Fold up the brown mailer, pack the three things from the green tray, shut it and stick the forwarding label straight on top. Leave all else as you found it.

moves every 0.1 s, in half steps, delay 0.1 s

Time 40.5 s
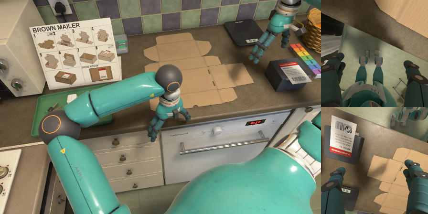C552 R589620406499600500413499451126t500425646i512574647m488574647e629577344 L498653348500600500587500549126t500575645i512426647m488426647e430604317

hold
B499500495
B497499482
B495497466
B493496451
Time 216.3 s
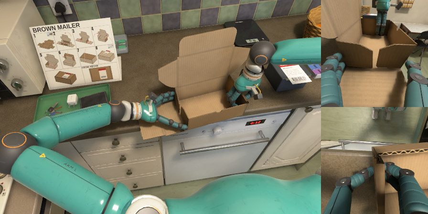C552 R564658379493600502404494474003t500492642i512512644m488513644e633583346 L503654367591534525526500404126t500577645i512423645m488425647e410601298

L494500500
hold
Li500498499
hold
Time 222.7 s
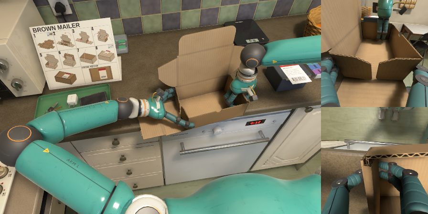C552 R563659379504600503403504474013t500486642i512516644m488516644e627580348 L511652370590534527529500404126t500585639i512416640m488418642e413600304

R500502500500500498500 Lt500492504i500507504m500506503
R500498500500498494500m500498499 Lt500487506i500511505m500509504
R498492500500498492500m500498499 Lt500487506m500510505
R498488502499498490500 Lt500488505i500509504m500510504
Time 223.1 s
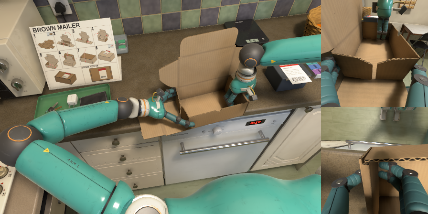C552 R563658379507600503404508473015t500485642i512519645m488515644e625579348 L511652370590534527528500404126t500580641i512421642m488421643e413600304

R498486502499498490500t500501500i500498500m500498499 Lm500510504
R498492500500498494500i500497499 Lt500489505i500508504m500511504
Rt500502500i500496499m500498499 Lt500489505
Lt500488505i500509504m500512505
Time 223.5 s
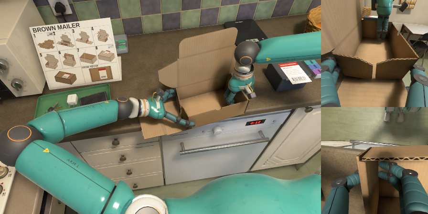C552 R563656379512599503405512472015t500484643i512517644m488515643e622578349 L511652370590534527528500404126t500580642i512421643m488422643e413600304

Rt500503499m500498499 Lt500490504i500507503m500509504
Rt500496502i500501502m500506503 Lt500495503i500503502m500506503
R498500502500500502500i500500502m500507503 Lt500497502i500502501m500504502
Rt500496502i500499502 Lt500499501i500500501m500503502
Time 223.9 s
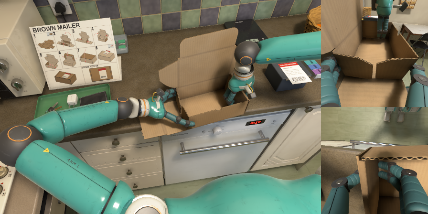C552 R563656379511599503405512472020t500481645i512518646m488519645e622578348 L512652370590534527528500404126t500581642i512420642m488421643e413600305

R502500500498500502500t500504499i500498499m500498500 Lt500499500m500502501
R502500500498500504500t500517493i500489495m500488496 Lt500500499i500499500m500502501
Rt500526486i500481491m500480492 Lm500501500
R498502500500500502500t500525486i500480491m500481492 Lm500501500
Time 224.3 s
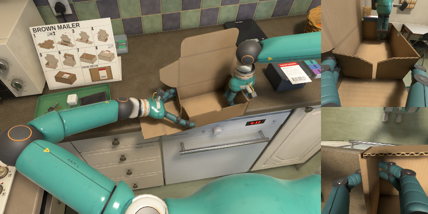C552 R563656379509600502404510472005t500489642i512511644m488511643e624579348 L511652370590534527529500404126t500584639i512417642m488419643e413600304

R496502498500500500500t500521489i500483494m500485495 Lt500497502i500502501m500502501
R496504498500500498500i500484494m500486495 Lt500494504i500505502m500505502
Rt500521489 Lt500489506i500509504m500509504
Rt500522488m500486494 Lt500485507i500511505m500512505
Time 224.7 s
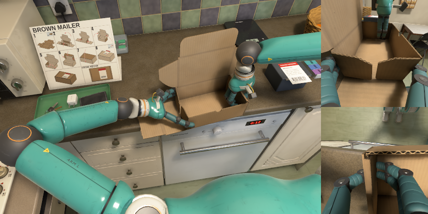C552 R563657379510599502404510472004t500489643i512510644m488509643e623579349 L511652370590534527528500404126t500583641i512418642m488420643e413600304

Lt500488505i500508503m500510504
Lt500492503i500506502m500508503
Lt500495502i500503501m500505502
Lt500497502i500502501
R498502500 L500500500t500497502i500501501m500504502
R498504500 L486500497t500498501m500502501
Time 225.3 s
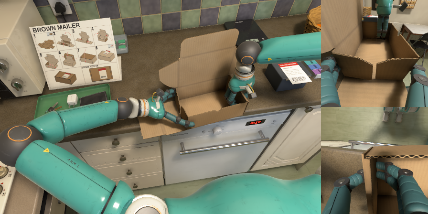C552 R563657379510600502404510472004t500489643i512510644m488509643e623579349 L511652370590534527528500404126t500582641i512419642m488421643e413600304

R498506500m500485492 L469498492t500499500i500500499m500499500
L459496490t500502498i500499498m500498498
R500508500 L461496490t500504497i500496497m500496497
L478498495t500507495i500493495m500492494
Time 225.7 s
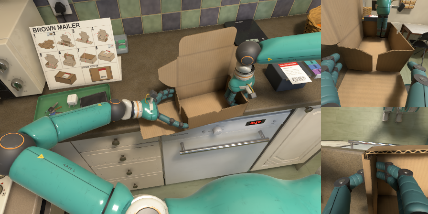C552 R563657379510600502404510472003t500489643i512510644m488509643e623579349 L504652367590534527529500404126t500583640i512418641m488419642e410600298

R500508500 Lt500507496i500493496m500492495
hold
Lt500503498m500497498
L498498498502500500500t500497502i500502502m500502502
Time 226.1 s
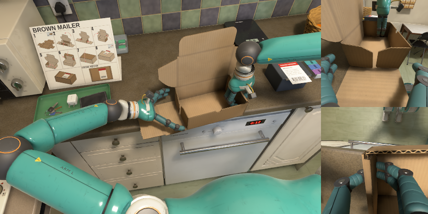C552 R563657379509600502404510472003t500489643i512510644m488509643e623579349 L503652367590534527529500404126t500590636i512412637m488412637e410600297

L493490482514506503500t500489507i500510507m500510507
L488482467527512508500t500490507i500511507
L486478461533514510500t500491506i500511507m500512507
L488476465533514510500t500491504i500511504m500512504
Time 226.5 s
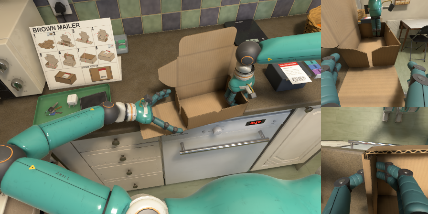C552 R563657379509600502404510472003t500489643i512510644m488509643e623579349 L501648361590534527521518404126t500580643i512421644m488421644e407601289

L493474476531514512500t500491503i500511503m500511503
Rt500521489i500486494m500484492 L497470488531516512500t500493501i500510501m500511501
L502468496531516514500t500495500
L506468504531514514500t500496500i500505500m500505500
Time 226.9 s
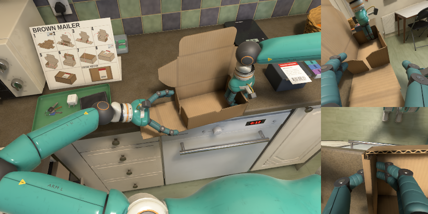C552 R563657379510600502404510472003t500489643i512510644m488509643e623579349 L500642357590537525508543410118t500570645i512434647m488435647e406601284

L508468506531516514500t500493500i500505500m500504500
L506468506531516514500t500497502i500504501m500504501
L506466506531514514500t500499500i500503500m500502500
L506468504531516514500t500497500i500501500
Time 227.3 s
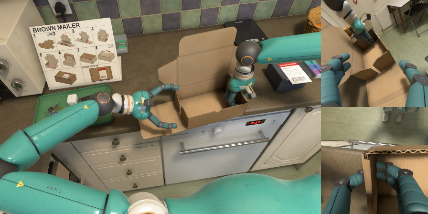C552 R563657379510600502404510472003t500489643i512510644m488509643e623579349 L501635358588541524492563423109t500566646i512439647m488439647e407599284

L506468506531516514500
Rm500483491 L506468506529514514500t500495501i500504501m500504501
L508468506529514514500t500489501i500510501m500510501e508482506
L513470509529516516500t500500499i500499500m500499500
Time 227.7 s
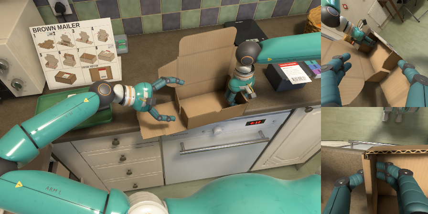C552 R563657379510600502404510472003t500489643i512510644m488509643e623579349 L503628359586545524476578442099t500559647i512443647m488443647e408596285

L523476517523516519500t500503499i500496499
L536484528517514523500
L553494541514512529500
L563502548508512534500
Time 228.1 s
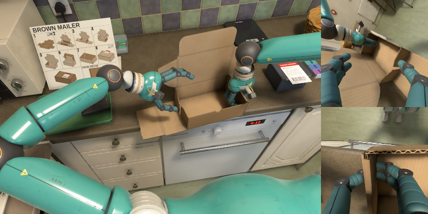C552 R563657379510600502404510472003t500489643i512510644m488509643e623579349 L511624365579557522455579457105t500562646i512439647m488439647e415587296

L569504552504512534500
L571504554504510534500
Ri500487495m500482490 L571508554504510536500e608442570
L571512554506510536500e616450563
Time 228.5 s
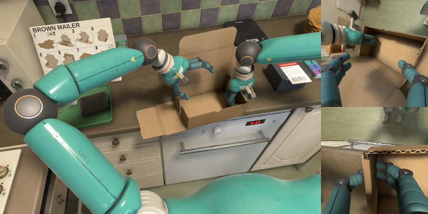C552 R563657379510600502404510472003t500489643i512510644m488509643e623579349 L526626376563575517432565465105t500562646i512439647m488439647e436574314

L567522550506510536500e616466559
L563532546504510534500e615482553
L557544545504510534500
R500508500 L552552539504510534500
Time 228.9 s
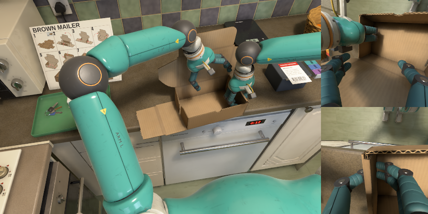C552 R563657379510600502404510472003t500489643i512510644m488509643e623579349 L540633387542589515415545473105t500562646i512439647m488439647e462570326

L536550528503508524500
L519542515503504514500
L506524506
hold
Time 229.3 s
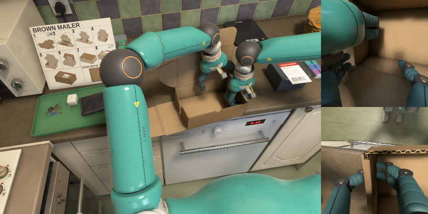C552 R563657379510600502404510472003t500489643i512510644m488509643e623579349 L545642391531594515409534477105t500562646i512439647m488439647e474572331

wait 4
Rt500520490m500481489
hold
hold
L498508500
L496514498
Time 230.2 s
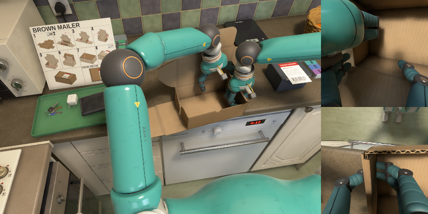C552 R563657379510600502404510472003t500489643i512510644m488509643e623579349 L545642390531594515409534477105t500562646i512439647m488439647e474572331

L494514498
Ri500488496 L494510500
L492510500
L492510498
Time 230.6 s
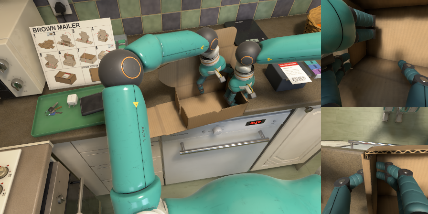C552 R563657379510600502404510472003t500489643i512510644m488509643e623579349 L543645390532594516409535477106t500562646i512438646m488439647e472572331

L492510498
L494510498i500503501
R500512500 L494512498i500504501m500501500
R500516500 L494516498i500505501
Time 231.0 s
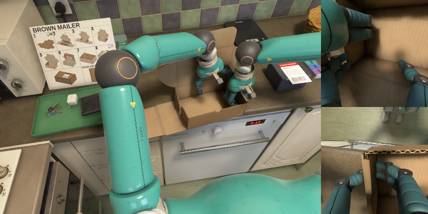C552 R563657379510600502404510472003t500489643i512509644m488509642e623579349 L542646390533593516409536477109t500562646i512435646m488437646e471572331

R500518500 L494522498i500506502m500504501
R500520500 L494526498498502504500i500508502m500505501
Rt500523487i500485492m500487495 Li500510503m500507501
Li500512503m500509502
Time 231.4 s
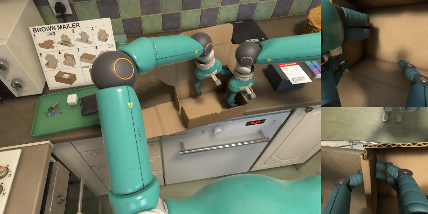C552 R563657379510600503404510472003t500489643i512509644m488509642e623579349 L541647390535592517410538478112t500562646i512432645m488433645e469573331

Li500514504m500510502
Li500516504m500511502
Li500517504m500512502
R500518500 Li500518504m500513502
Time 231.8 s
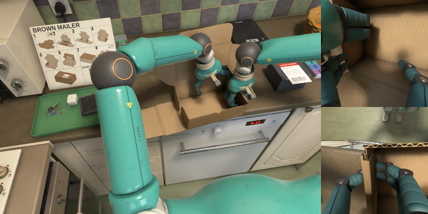C552 R563657379510600503404510472003t500489643i512509643m488509643e623579349 L541647390535592517410538478111t500562646i512433645m488435645e469573331

Rt500517491i500488495m500490496 Li500519504m500514503
Rt500506498i500496499m500496499 L496522498i500519504
Rt500499500i500501500m500501500 Li500520504m500514503
Rt500498500i500502500m500502500 Li500521503m500514502
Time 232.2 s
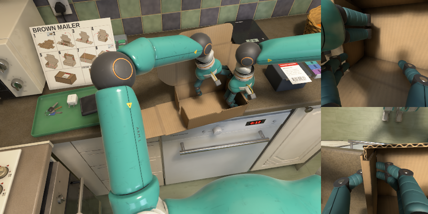C552 R562658379510600502404510472005t500487643i512510644m488510643e623579349 L542647390536592517411539478110t500562646i512434646m488436646e469573331

Rt500498499i500503500m500503500 Li500522503m500515502
Rt500497499i500504500m500504500 Li500522503m500516502
Rt500491501i500512502m500511502 Li500523503
Rt500491503i500515504m500515504 Li500523503m500516502
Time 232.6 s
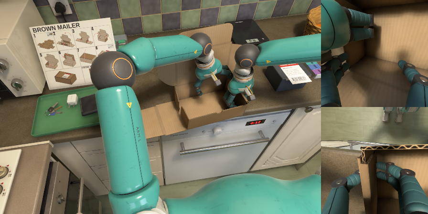C552 R563659379510600502404510472013t500483643i512513643m488513642e623580349 L542646390536592517410539478108t500562646i512436646m488437646e469573331

Rt500492502i500517504m500517504 Li500524503
Rt500496501i500517504m500517504 Li500524503m500516502
Rt500498501i500516504m500516504 Li500524503
R498504500i500515504m500515504 Li500525503m500516502
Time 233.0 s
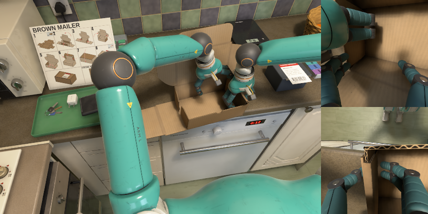C552 R563658379509600502404510472030t500475645i512522645m488522644e623579349 L542646390536592517411539478107t500562646i512437646m488438646e469573331

R498500500i500514504m500514505
R498500500i500512503 Li500525503
Ri500508502 Li500526502
R496506502i500504501 Lm500516502
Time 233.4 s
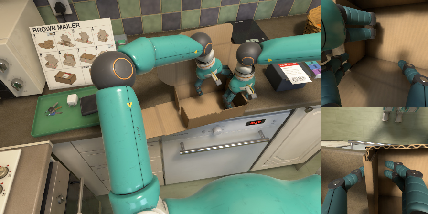C552 R563657379509600502404510472039t500475646i512532648m488530648e623579349 L542646390536592517411539478107t500562646i512437646m488439646e469573331

Ri500502501m500505501 Li500527502
Ri500501500
Ri500499500m500503500 Lm500516502
Ri500497500m500502500 Li500527502
Ri500496500m500501500
R500498502i500495499
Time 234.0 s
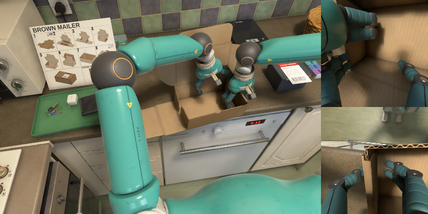C552 R562657379509600502404509472038t500475646i512531648m488529648e623579349 L542646390536592517411539478106t500562646i512438646m488439646e469573331

R504460502498500504500i500494499m500499500 Li500528502
R506418504497500514500m500497499
R506404504495502516500m500495499e534482470
R508412504491506515500e527490478 Li500528502
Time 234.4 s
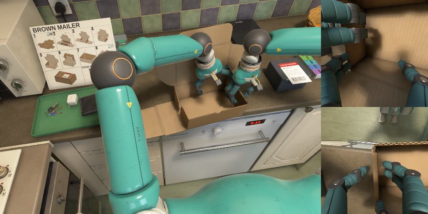C552 R564643379501600500404501473034t500475646i512525647m488527647e629577344 L542646390536592517411539478106t500562646i512438646m488440647e469572331

R510440505487512513500e526510494 Li500528502m500515502
R517470509483520513500e524520501 Lm500514502
R519486509479526511500 Li500528502
R520492507477528509500
